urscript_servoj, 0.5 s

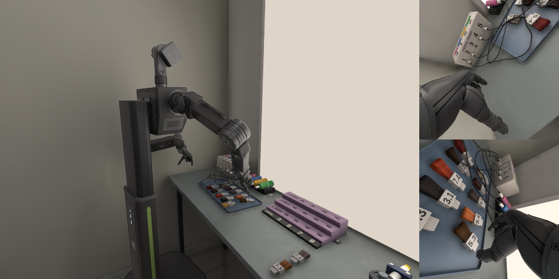R joints 5 72 -59 105 -8 -16 37, 368 -334 63, 28 -25 -93, 66 75 0, 29, tips 12 11 104, 12 68 105, 5 36 62, -8 34 56, -18 33 50. L joints -26 18 -26 133 162 81 -170, 283 161 121, -11 33 -94, -95 24 20, 61, tips 12 10 103, 12 -90 104, 6 -37 63, -9 -34 55, -18 -33 49. Torso joints 876. Base. Camera -474 -1055 574, 61 77 -19, 78 -63 -2
servoj([0.0858, 1.2506, -1.0227, 1.8369, -0.1379, -0.2795, 0.6385]) # right
rq_move(164) # right
set_thumb([0.012, 0.011, 0.104]) # right
set_index([0.012, 0.068, 0.105]) # right
set_middle([0.005, 0.036, 0.062]) # right
set_ring([-0.008, 0.034, 0.056]) # right
set_little([-0.018, 0.033, 0.050]) # right
servoj([-0.4490, 0.3074, -0.4550, 2.3149, 2.8311, 1.4066, -2.9655]) # left
rq_move(62) # left
set_thumb([0.012, 0.010, 0.103]) # left
set_index([0.012, -0.090, 0.104]) # left
set_middle([0.006, -0.037, 0.063]) # left
set_ring([-0.009, -0.034, 0.055]) # left
set_little([-0.018, -0.033, 0.049]) # left
set_torso([0.876])
set_base([0.000, 0.000, 0.0000])

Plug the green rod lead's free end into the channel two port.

servoj([0.0366, 1.1611, -0.9770, 1.7252, -0.2134, -0.2312, 0.6486]) # right
set_thumb([0.012, 0.010, 0.104]) # right
set_middle([0.005, 0.036, 0.061]) # right
set_little([-0.017, 0.033, 0.050]) # right
set_index([0.013, -0.089, 0.104]) # left
set_base([0.000, 0.000, 0.0001])
